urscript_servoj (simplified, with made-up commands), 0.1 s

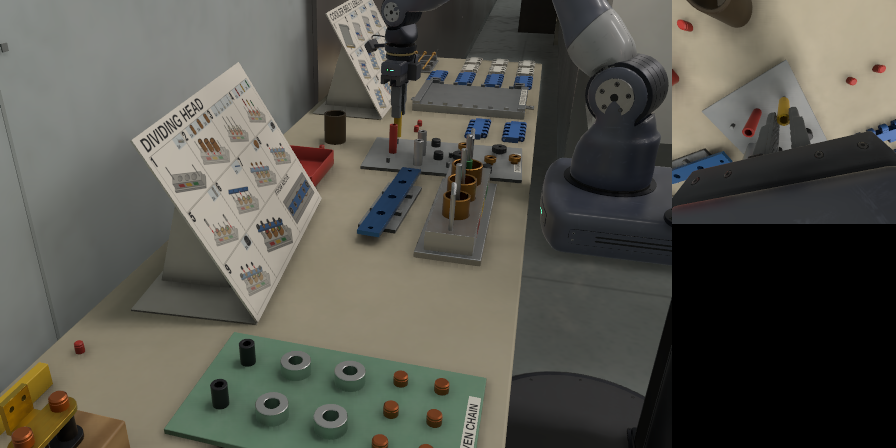R joints 24 42 80 0 59 -14, 508 -201 88, -1 0 -100, -18 -98 0, 17. Torso joints 548. Base. Camera 229 1251 551, 25 -85 -46, -96 -28 -1
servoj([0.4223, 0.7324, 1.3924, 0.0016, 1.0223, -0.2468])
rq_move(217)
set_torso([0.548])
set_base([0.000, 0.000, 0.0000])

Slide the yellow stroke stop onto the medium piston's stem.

servoj([0.4054, 0.6484, 1.3907, 0.0013, 1.1081, -0.2473])
rq_move(234)
